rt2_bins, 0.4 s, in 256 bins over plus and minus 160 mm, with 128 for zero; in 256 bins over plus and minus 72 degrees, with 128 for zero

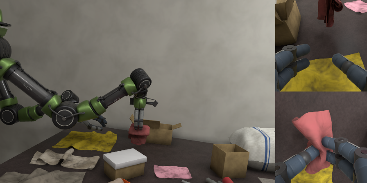R 665 -411 130, 0 -5 -100, -58 -82 4, 1, tips 0 -10 145, 12 9 146, -12 9 146. L 550 -252 95, 71 -59 -39, -69 -68 -24, 32, tips 0 25 145, 12 -24 147, -12 -24 147. Camera 80 -1264 444, 54 83 -14, 84 -54 8

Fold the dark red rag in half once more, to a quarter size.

0 122 133 128 135 134 118 255 128 128 128 128 128 128 128 128 128 128 128 128 128 128 128 190 128 128 128 128 128 128 128 128 128
